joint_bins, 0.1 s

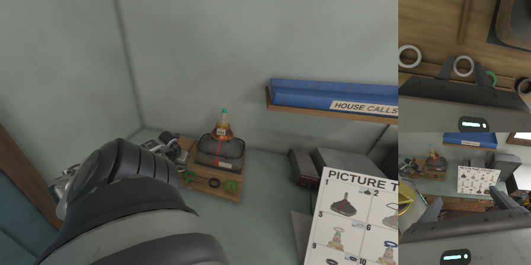R joints 39 113 36 123 -28 73 -7, 211 -179 590, 57 61 -55, 81 -52 26, 110. L joints -46 40 49 105 -132 71 24, 211 608 37, 25 26 -93, 72 -70 0, 48. Torso joints 430. Base. Head 66 31. Camera 77 82 547, 35 78 -51, 91 -41 0

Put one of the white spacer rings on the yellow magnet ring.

128 128 128 128 128 128 128 255 126 130 135 133 132 135 129 87 128 128 128 128 128 128
